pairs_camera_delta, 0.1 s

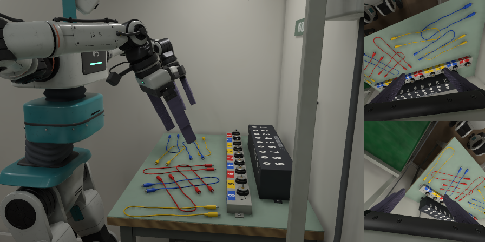R -8 25 853, 41 84 36, -38 -19 90, 128. L 25 -68 1409, 40 92 8, 32 -21 92, 128. Base. Camera 1251, 1 -97 -22

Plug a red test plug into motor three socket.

R: position x=-7 y=+4 z=+0 rotation rx=+0.2 ry=+0.1 rz=+1.8 | L: position x=+0 y=+0 z=+0 | base forward=+0 left=+0 turn_left=+0.0
